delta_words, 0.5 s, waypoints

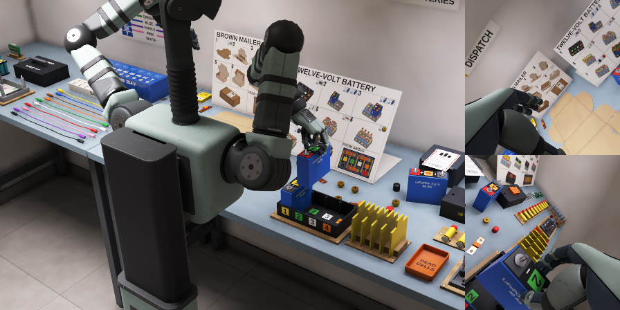R 177 854 1502, 0 100 1, 78 1 -63, 34, tips 13 16 104, 20 63 105, 6 62 106, -9 35 47. L -183 686 1855, 0 100 0, -63 0 -77, 81, tips 13 10 103, 18 -89 104, 3 -89 105, -11 -90 102. Base. Camera 1087, -3 50 87, 100 6 0

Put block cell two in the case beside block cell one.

R left 1 down 70 away 1 tipaway 0 close 14t501532489i498483496m499483494r500501500 L left 1 down 1 away 1 tipaway 0 B500500500
